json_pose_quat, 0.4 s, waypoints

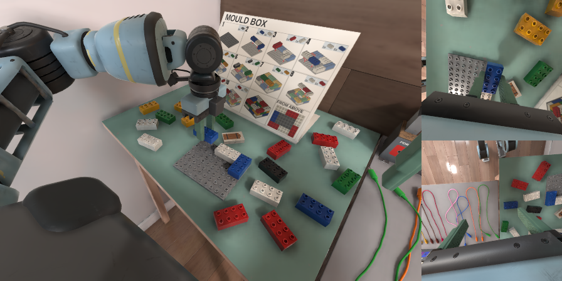R 417 -115 209, 0 0 -100, 0 100 0, 110. L 503 268 54, 0 1 -100, 100 -5 0, 31. Base. Head 35 44. Camera 209 47 374, 59 41 -69, 57 -82 0
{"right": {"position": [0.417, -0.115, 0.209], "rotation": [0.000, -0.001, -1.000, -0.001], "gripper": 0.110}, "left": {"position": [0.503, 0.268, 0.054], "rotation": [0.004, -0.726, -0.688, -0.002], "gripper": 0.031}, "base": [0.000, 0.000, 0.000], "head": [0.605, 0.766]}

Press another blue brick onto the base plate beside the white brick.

{"left": {"position": [0.500, 0.265, 0.032], "rotation": [0.004, -0.723, -0.690, 0.000], "gripper": 0.000}}
